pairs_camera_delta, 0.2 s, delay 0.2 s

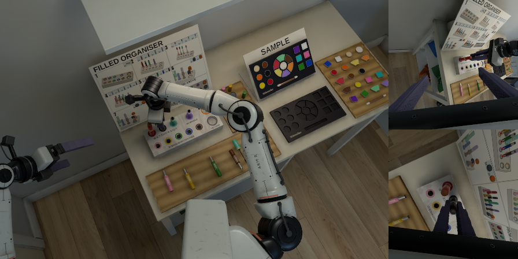R -125 -28 1294, 0 38 93, 8 -92 38, 16. L -366 73 1078, 47 -17 87, 70 -52 -48, 128. Base. Camera 1284, -1 -38 -92

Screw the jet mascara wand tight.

R: position x=+1 y=+0 z=+1 rotation rx=-0.5 ry=+0.5 rz=-0.2 grip=+15 | L: position x=+0 y=+0 z=+1 | base forward=+0 left=+0 turn_left=+0.0
